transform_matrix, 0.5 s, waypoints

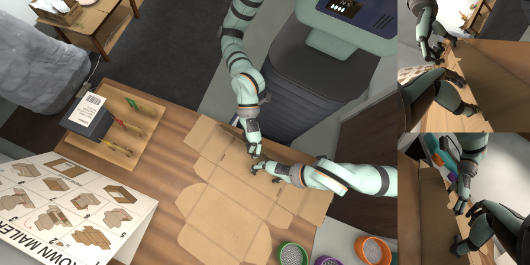R 416 -40 57, 30 14 -94, 68 66 31, 30, tips 13 10 91, 13 68 91, 5 37 62. L 451 51 16, 23 0 -97, -9 100 -2, 52, tips 13 -7 104, 18 -71 105, 4 -72 105. Base. Camera 633 -72 662, -27 -20 -94, -56 83 -2
right matrix: -0.670 0.679 0.301 0.416 0.735 0.663 0.139 -0.040 -0.105 0.314 -0.943 0.057; gripper: 0.030; thumb: 0.013 0.010 0.091; index: 0.013 0.068 0.091; middle: 0.005 0.037 0.062
left matrix: -0.970 -0.086 0.227 0.451 -0.088 0.996 0.004 0.051 -0.227 -0.016 -0.974 0.016; gripper: 0.052; thumb: 0.013 -0.007 0.104; index: 0.018 -0.071 0.105; middle: 0.004 -0.072 0.105
base: 0.000 0.000 0.000

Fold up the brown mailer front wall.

right matrix: -0.670 0.680 0.297 0.425 0.734 0.666 0.133 -0.041 -0.107 0.307 -0.945 0.053; gripper: 0.028; thumb: 0.010 0.012 0.089; index: 0.013 0.068 0.092
left matrix: -0.972 -0.082 0.219 0.450 -0.080 0.997 0.017 0.053 -0.220 -0.001 -0.976 0.001; gripper: 0.054; thumb: 0.014 -0.008 0.105; index: 0.023 -0.078 0.106
